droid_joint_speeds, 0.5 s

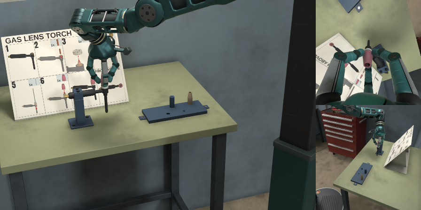R joints -19 59 23 -38 -98 -67, 614 110 1013, 2 -2 -100, 7 100 -1, 22, tips 0 -20 152, 16 9 152, -18 10 152. Torso joints 823. Base. Camera -671 1143 1771, 62 -63 -46, -72 -70 -2

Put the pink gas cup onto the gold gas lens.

[0.05, -0.50, 1.09, 0.04, 0.20, -1.21, 0.79, 0.000, -0.010, 0.001, 0.009, 0.006, 0.001, -0.006, 0.005, 0.001, 0.000, 0.000, 0.000, 0.000]
